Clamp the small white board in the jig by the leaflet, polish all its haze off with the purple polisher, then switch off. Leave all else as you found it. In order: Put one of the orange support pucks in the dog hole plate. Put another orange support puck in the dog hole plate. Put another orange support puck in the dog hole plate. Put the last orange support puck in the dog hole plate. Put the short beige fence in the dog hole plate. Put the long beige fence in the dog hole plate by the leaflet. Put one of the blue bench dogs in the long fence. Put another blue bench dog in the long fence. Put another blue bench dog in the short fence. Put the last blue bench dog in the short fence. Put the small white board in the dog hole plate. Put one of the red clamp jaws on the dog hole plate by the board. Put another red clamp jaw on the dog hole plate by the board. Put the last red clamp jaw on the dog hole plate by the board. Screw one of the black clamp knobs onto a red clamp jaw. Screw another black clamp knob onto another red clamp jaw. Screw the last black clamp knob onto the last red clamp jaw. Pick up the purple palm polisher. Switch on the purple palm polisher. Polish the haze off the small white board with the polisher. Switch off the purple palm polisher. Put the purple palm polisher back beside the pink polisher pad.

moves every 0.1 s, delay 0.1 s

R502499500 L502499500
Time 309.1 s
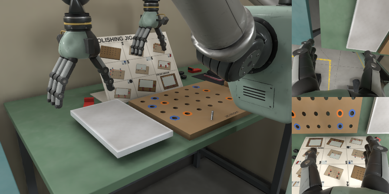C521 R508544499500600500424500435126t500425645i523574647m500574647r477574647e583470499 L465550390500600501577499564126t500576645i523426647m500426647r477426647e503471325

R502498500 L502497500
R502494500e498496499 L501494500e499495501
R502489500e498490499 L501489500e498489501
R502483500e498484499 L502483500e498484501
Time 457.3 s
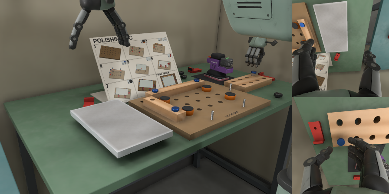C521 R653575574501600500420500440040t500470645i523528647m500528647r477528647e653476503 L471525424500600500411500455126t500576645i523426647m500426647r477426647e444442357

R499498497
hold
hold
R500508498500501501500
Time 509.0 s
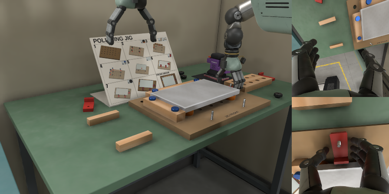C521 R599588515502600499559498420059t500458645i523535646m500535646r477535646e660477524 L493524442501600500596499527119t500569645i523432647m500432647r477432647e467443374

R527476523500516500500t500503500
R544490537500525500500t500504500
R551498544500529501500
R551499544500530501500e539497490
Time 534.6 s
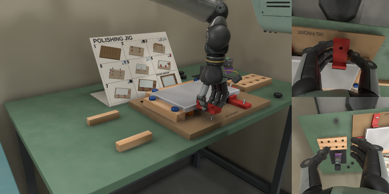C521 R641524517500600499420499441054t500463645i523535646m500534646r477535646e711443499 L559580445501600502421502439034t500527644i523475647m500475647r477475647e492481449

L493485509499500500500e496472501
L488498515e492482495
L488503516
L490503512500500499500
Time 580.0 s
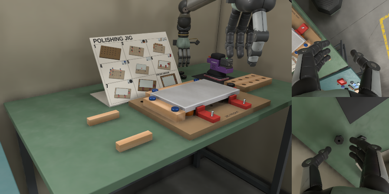C521 R557582603500600500512500401048t500466645i523532647m500532647r477532647e616474570 L555524377500600500496500400053t500537645i523465646m500465646r477465646e591443313

R502507500500488500500
R502514502500477500500e493512494
R502515502501475501500e495514496
R502512501501480501500e497513496
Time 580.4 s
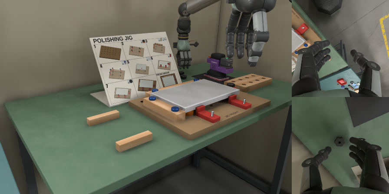C521 R558587604500600500542500409048t500466645i523532647m500532647r477532647e615478569 L555523377500600500496500400053t500537645i523465646m500465646r477465646e591443313

R502511501500487501500
R502514500500492500500
R500513499500496500500
R501513499
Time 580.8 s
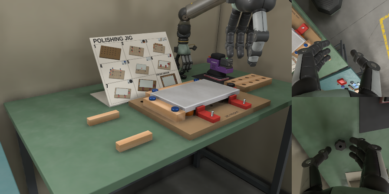C521 R558593604500600500551500414048t500466645i523532647m500532647r477532647e613483567 L556524377500600500496500400053t500537645i523465646m500465646r477465646e591442313

R501511499
R502509499
R502504500
hold
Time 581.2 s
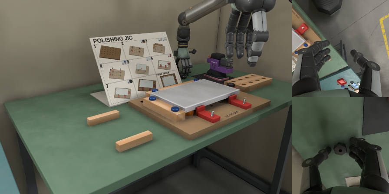C521 R558597604500600500551500414048t500466645i523532647m500532647r477532647e611486565 L556524377500600500496500400053t500537645i523465646m500465646r477465646e591442313

hold
hold
R502499499
R502498499t500502500i500498500m500498500r500498500
R501498500t500505500i500495500m500495500r500495500
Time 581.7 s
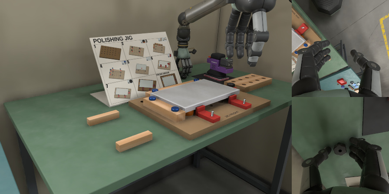C521 R558596604500600500551500414048t500466645i523532647m500532647r477532647e612485566 L555524377500600500496500400053t500537645i523465646m500465646r477465646e591442313

Rt500509500i500491500m500491500r500492500
Rt500511500i500489500m500489500r500489500
Rt500503500i500499500m500499500r500499500
Rt500506498i500497499m500497499r500497499
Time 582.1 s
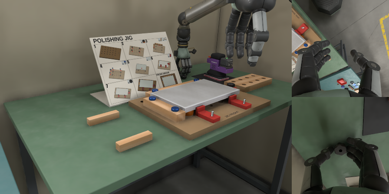C521 R558596604500600500551500414030t500475645i523523647m500523647r477523647e612485565 L555524377500600500496500400053t500537645i523465646m500465646r477465646e591442313

Rt500501500i500498500m500498500r500499500
Rt500505500i500495500m500495500r500495500
Rm500499500
Rt500499500i500496500m500501500r500496500
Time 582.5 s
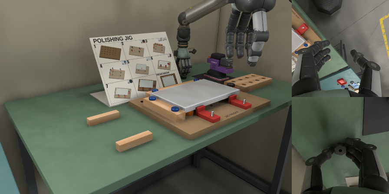C521 R558596604500600500551500414028t500477645i523520647m500522647r477520646e612485565 L556524377500600500496500400053t500537645i523465646m500465646r477465646e591442313

Rt500503499i500499500m500497499r500500499
Rt500507497i500498499m500493498r500498499
Rt500512496i500496498m500492498r500497499
hold
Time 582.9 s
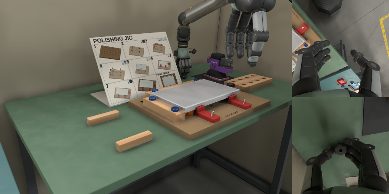C521 R558596604500600500551500414026t500479644i523517646m500523647r477518646e612485565 L555524377500600500496500400053t500537645i523465646m500465646r477465646e591442313

Rm500491498r500497499
Ri500498500m500489498
Rm500488497r500498500
R502496499t500507498m500487497
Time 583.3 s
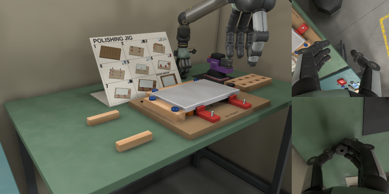C521 R558596604500600500551500414025t500481644i523514645m500524647r477515645e612485565 L556524377500600500496500400053t500537645i523465646m500465646r477465646e591442313

R502480499500497500500
R502462497500493500500
R505450489500487500500
R510450476500481500500t500509498i500499500m500487496r500499500e528467520
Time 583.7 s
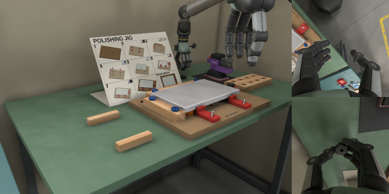C521 R559580601500600500563500422025t500481644i523514645m500524648r477514645e618474571 L555524377500600500496500400053t500537645i523465646m500465646r477465646e591442313

R516466459500479500500e534482520
R520486444500480500500
R521497438500482500500
R521499436500482500500
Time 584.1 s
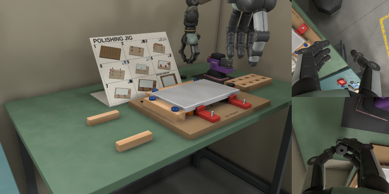C521 R567574577499600501583501444025t500481645i523513645m500524648r477514645e632469579 L556523377500600500496500400053t500537645i523465646m500465646r477465646e591443313

R521500437500482499500t500507498i500499500m500488497
R522500436499481499500
R522500436499482500500t500506498i500500501m500489497
R523500436500482500500t500505498r500501500e490499497
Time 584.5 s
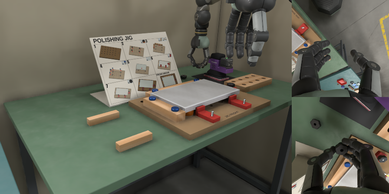C521 R575574553499600501594501465025t500481645i523513645m500524648r477514645e635469580 L555524377500600500496500400053t500537645i523465646m500465646r477465646e591443313

R523500436500481500500i500501500e482499494
R521500437499482499500t500504499i500501500m500490497e476500491
R521500437499482499500t500504499r500501500e468500486
R521500437500482500500t500505499m500488497e462500481
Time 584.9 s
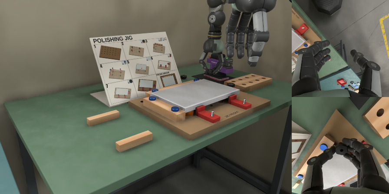C521 R584574525500600500600500493026t500480645i523514645m500523647r477515645e625469576 L556524377500600500496500400053t500537645i523465646m500465646r477465646e591442313

R522500438500482500500t500506498e457501477
R523500437499482500500r500499500e454503470
R522501437499482500500t500507498e451507462 Le498502501
R521502437500482500500
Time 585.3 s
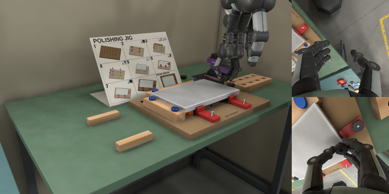C521 R594575495500600500597500523025t500480645i523514646m500523648r477514645e605470562 L556524377500600500496500400053t500537645i523465646m500465646r477465646e591443313

R520503439500483500500t500506498m500490497
R521506440500483499500r500501500
R519505448499485499500t500505498e466508442
R516504458499488500500e474498447
